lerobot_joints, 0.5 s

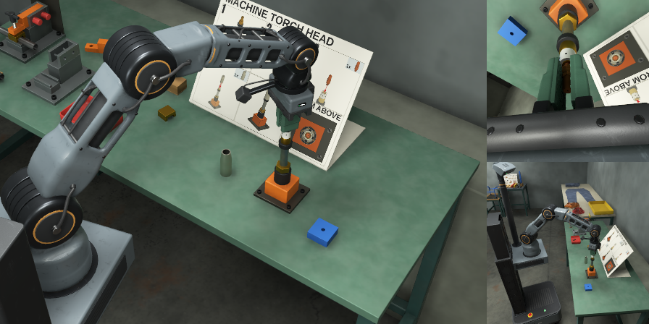R joints 37 36 77 0 67 8, 486 -327 225, 0 0 -100, 71 70 0, 10. Torso joints 513. Base. Camera -646 -593 1261, 67 21 -71, 33 -94 3
{"j1.pos": 37.5, "j2.pos": 35.8, "j3.pos": 76.9, "j4.pos": 0.0, "j5.pos": 67.2, "j6.pos": 8.0, "grip.pos": 11, "t1.pos": 512.7, "forward.pos": 0.0, "left.pos": 0.0, "turn_left.pos": 0.0}

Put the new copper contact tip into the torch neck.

{"j1.pos": 37.6, "j2.pos": 35.7, "j3.pos": 77.3, "j4.pos": 0.0, "j5.pos": 67.0, "j6.pos": 71.1, "grip.pos": 0, "t1.pos": 512.6, "forward.pos": 0.2, "left.pos": 0.0, "turn_left.pos": 0.0}
